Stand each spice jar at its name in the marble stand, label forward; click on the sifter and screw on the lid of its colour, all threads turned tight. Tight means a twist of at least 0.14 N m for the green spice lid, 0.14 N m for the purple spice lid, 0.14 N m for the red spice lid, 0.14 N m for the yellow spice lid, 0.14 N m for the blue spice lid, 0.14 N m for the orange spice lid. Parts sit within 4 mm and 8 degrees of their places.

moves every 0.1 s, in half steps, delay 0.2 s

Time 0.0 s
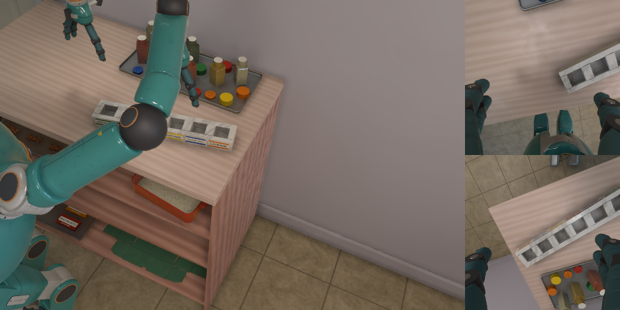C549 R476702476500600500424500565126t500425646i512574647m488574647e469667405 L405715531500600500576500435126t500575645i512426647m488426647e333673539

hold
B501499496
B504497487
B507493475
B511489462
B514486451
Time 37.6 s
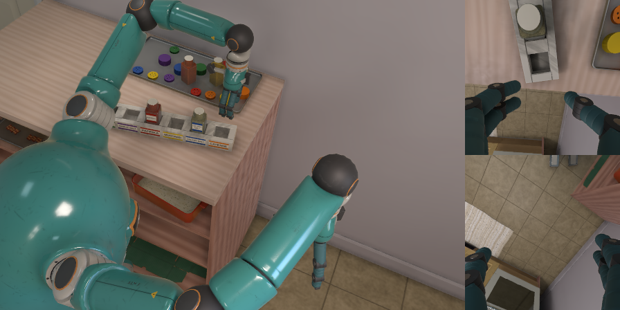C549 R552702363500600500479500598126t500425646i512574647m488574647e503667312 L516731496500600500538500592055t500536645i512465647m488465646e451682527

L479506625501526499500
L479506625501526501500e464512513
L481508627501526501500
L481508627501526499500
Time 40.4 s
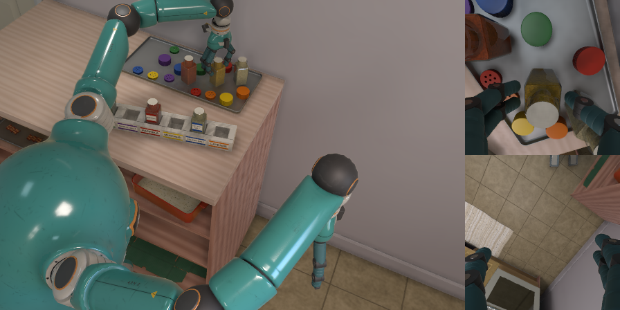C549 R552702363500600500479500598126t500425646i512574647m488574647e503667312 L504750561500600499577501564055t500537645i512465647m488464646e435695536

hold
Lt500495500i500505500m500505500
hold
Li500505500
Lt500496500i500505500m500505500
Lt500496500i500505500m500505500
Lt500496500i500505500
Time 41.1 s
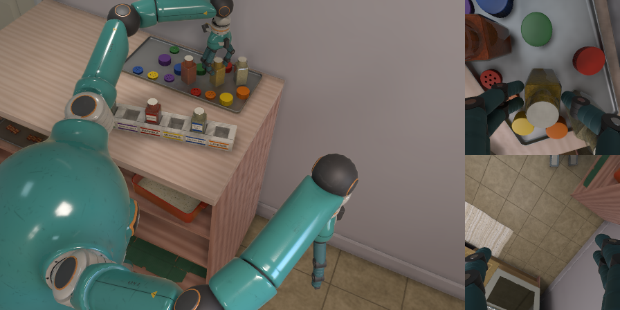C549 R552702363500600500479500598126t500425646i512574647m488574647e503667312 L504750561500600499577501564046t500532645i512469647m488469646e435695536

Lt500499500i500501500m500505500
Lt500497499i500503499m500502499
Lt500488497i500509497m500508498
Lt500480494i500515495m500513496
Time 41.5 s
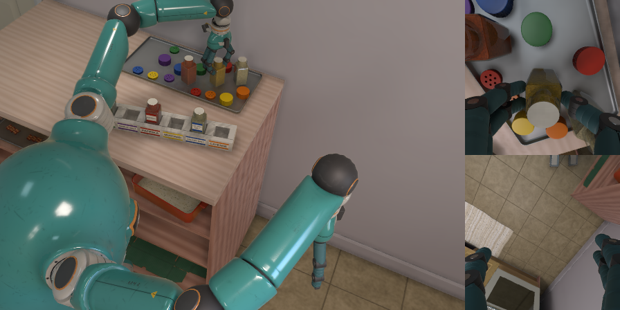C549 R552702363500600500479500598126t500425646i512574647m488574647e503667312 L504750561500600499577501564041t500530645i512472647m488473647e435695536

Lt500478493i500517495m500515496
Li500517495m500516495
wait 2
L497478494500506500500m500516496
L492458485500516500500
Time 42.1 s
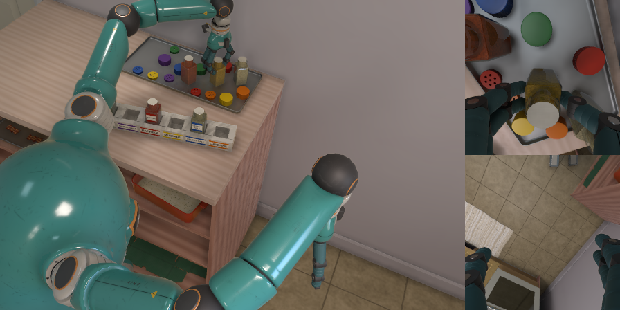C549 R552702363500600500479500598126t500425646i512574647m488574647e503667312 L505750561500600499577501564038t500528645i512473646m488473646e435695536

L483448462500542500500
L469448439500570500500
L462458424500588500500
L457474417500596500500
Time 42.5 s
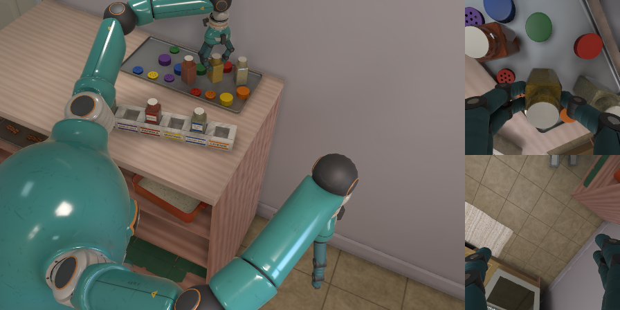C549 R552702363500600500479500598126t500425646i512574647m488574647e503667312 L502742556500600500590500544037t500528645i512473646m488474646e432694536

L456488412500598500500
L457494411499600501500
L456498410499602501500
L456502412499600501500
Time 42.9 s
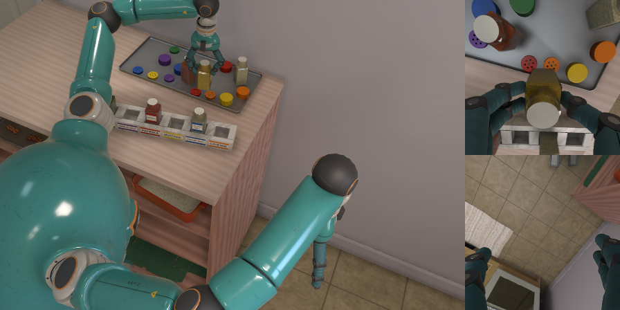C549 R552702363500600500479500598126t500425646i512574647m488574647e503667312 L493736537500600501596500473037t500528645i512473646m488474646e421694537

L456504412499600501500e479512502
L457504411499600501500
L457502408499602501500
L457504417499594501500
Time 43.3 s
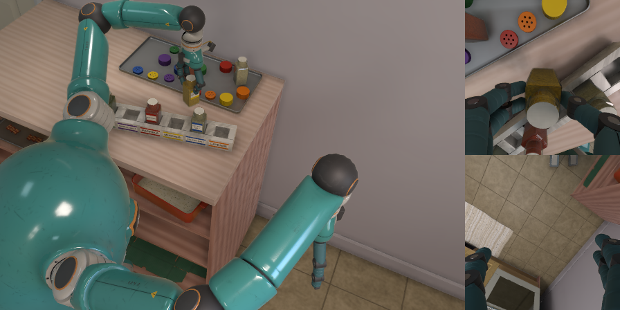C549 R552702363500600500479500598126t500425646i512574647m488574647e503667312 L483737518500600502552501414037t500528645i512473646m488474646e414696537

L468502435497576500500
L479500456497552500500
L488500478499526501500
hold
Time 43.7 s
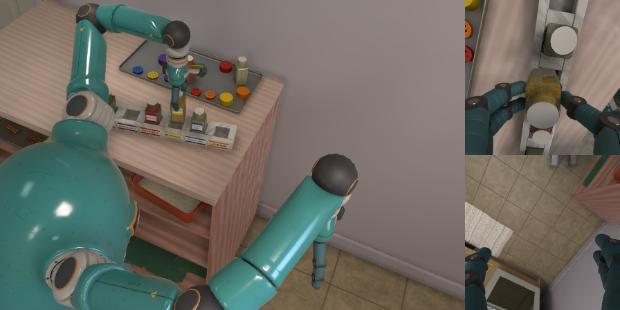C549 R552702363500600500479500598126t500425646i512574647m488574647e503667312 L476738502500600502489502401037t500528645i512473646m488474646e412697537

hold
hold
L500514500499500501500
L501528501499502501500
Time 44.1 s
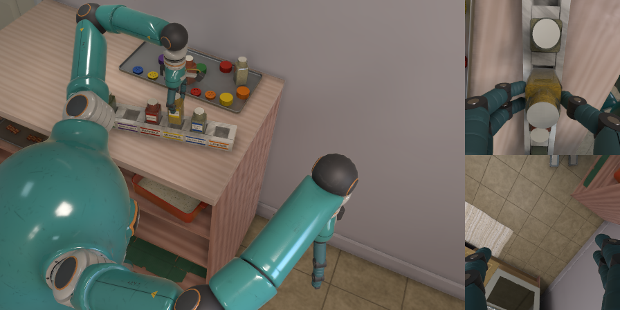C549 R552702363500600500479500598126t500425646i512574647m488574647e503667312 L475738500500600501482501402037t500528645i512473646m488474646e412697536

L501536501
L500538500
L500532500
L500522500
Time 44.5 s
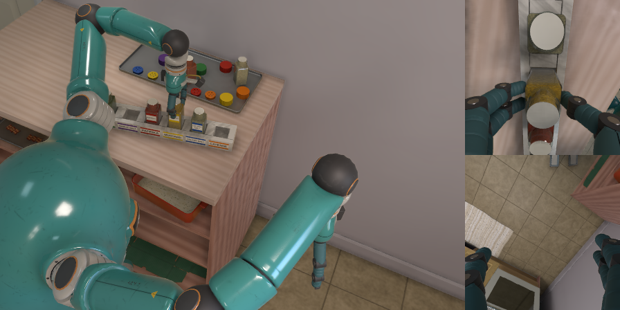C549 R552702363500600500479500598126t500425646i512574647m488574647e503667312 L475744500499600501482501402037t500528645i512473646m488474646e412697537

L500510500
hold
hold
Lt500489497i500509498m500508498
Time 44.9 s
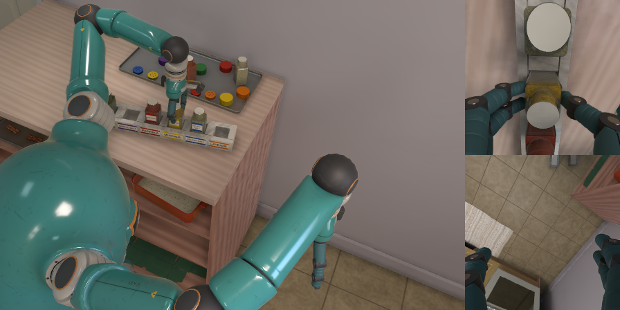C549 R552702363500600500479500598126t500425646i512574647m488574647e503667312 L475748500499600501482501402037t500528645i512473646m488474646e411698536

Lt500499500i500501500m500501500
Lt500501500i500499500m500499500
Lt500502500i500497500m500497500
L500498500t500503500i500496500m500496500
L500494500t500506500i500493500m500493500
L500480500t500506500
L501462501t500504500
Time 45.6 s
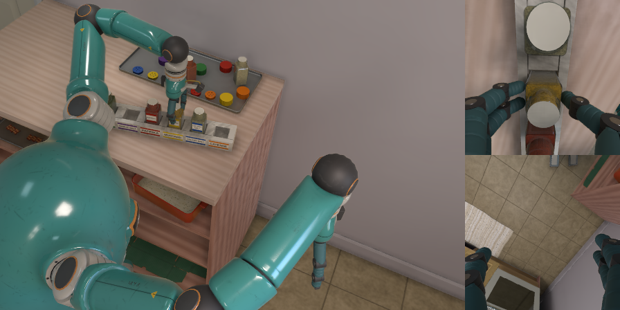C549 R552702363500600500479500598126t500425646i512574647m488574647e503667312 L475748500499600501482501402045t500532645i512470646m488470646e411698536

L503442511500496500500
L505430527500490500500
L509440555500478500500
L516460580500468500500e496508502
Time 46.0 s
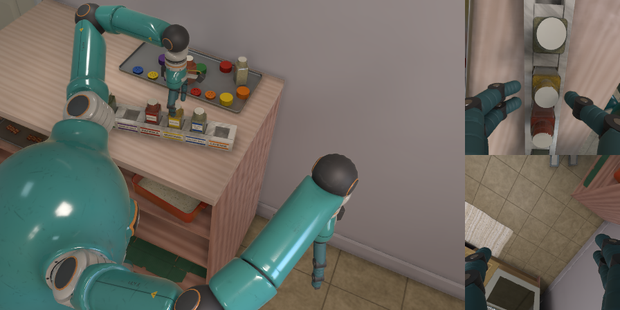C549 R552702363500600500479500598126t500425646i512574647m488574647e503667312 L475738502500600501484501401054t500537645i512465646m488465646e412697536

L518480598500460500500e494514503
L521496610501456501500
L521506615503454500500
L520514617503452500500
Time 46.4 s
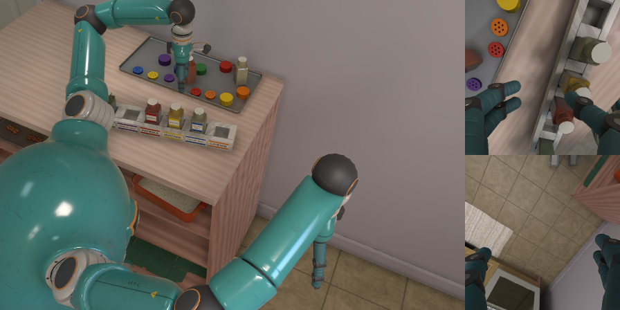C549 R552702363500600500479500598126t500425646i512574647m488574647e503667312 L478730520500600499510500400054t500537645i512465646m488465646e411698537

L520514617501452499500
L521516618503454500500
L521514612503456500500
L519514603503458500500
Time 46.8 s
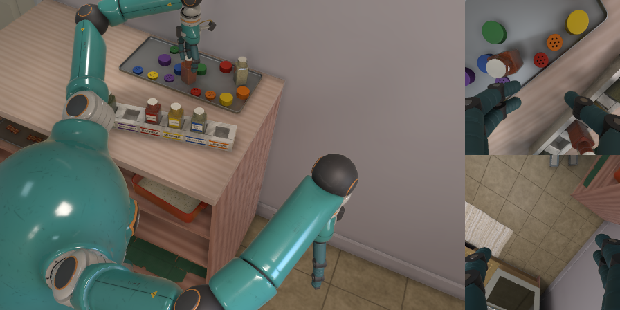C549 R552702363500600500479500598126t500425646i512574647m488574647e503667312 L482732546499600499544499410054t500537645i512465646m488465646e412697537

L516510577503468500500
L510508551503480500500
L507504525
L503502508501498499500
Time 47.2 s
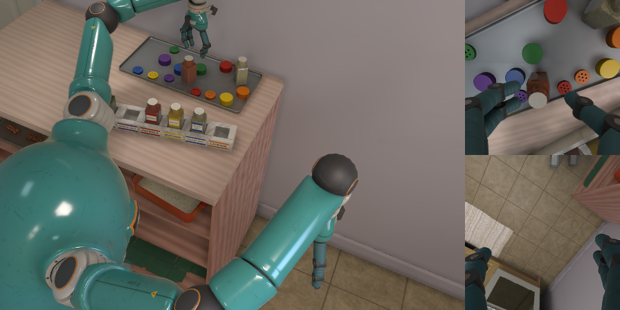C549 R552702363500600500479500598126t500425646i512574647m488574647e503667312 L485735565499600499567500426054t500537645i512465646m488465646e419695537

hold
hold
L488502489503498500500
L477508478503496500500
